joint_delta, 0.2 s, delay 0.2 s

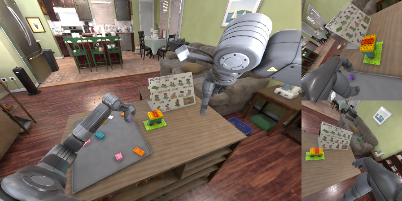R joints 114 18 -83 102 -101 96 -98, 437 7 427, 0 0 -100, 100 0 0, 96, tips 15 -12 123, 21 106 124, 4 106 125, -13 107 122, -28 104 102. L joints 21 44 -6 99 40 -76 13, 500 396 130, 0 0 -100, -100 -2 0, 52, tips 15 -13 125, 23 -81 125, 6 -81 126, -10 -40 66, -22 -39 60. Torso joints 373. Base. Camera 72 40 661, 73 35 -59, 43 -90 0

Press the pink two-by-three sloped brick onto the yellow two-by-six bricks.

L368520595575417479657501t500501500i500500500m500500500r500500500l500500500 B500500500
